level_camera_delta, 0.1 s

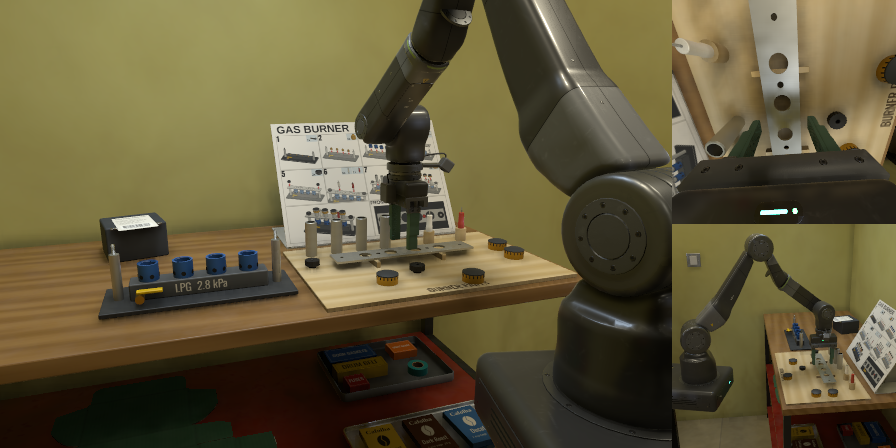R 132 275 985, 0 100 0, 31 0 -95, 66. Base. Camera 325, 0 24 97, 100 1 0

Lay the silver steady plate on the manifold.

R499519500 B500500500
